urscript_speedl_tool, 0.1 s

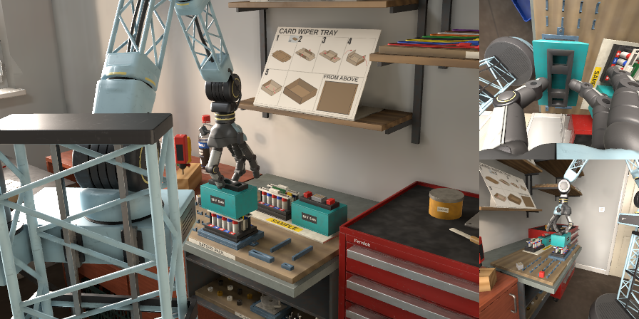R -59 567 1580, 0 100 0, 68 0 73, 37, tips 0 -32 175, 30 95 176, 0 28 178, -30 95 176. Base. Camera 1633, -1 31 95, 100 4 0

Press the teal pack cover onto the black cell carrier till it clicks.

speedl(in_tool([0.003, 0.001, 0.083, 0.00, 0.00, 0.00]), a=5)
rq_move(218)
set_thumb([0.000, 0.000, 0.000])
set_index([0.000, 0.000, 0.000])
set_middle([0.000, 0.000, 0.000])
set_ring([0.000, 0.000, 0.000])
set_base([0.000, 0.000, 0.00])
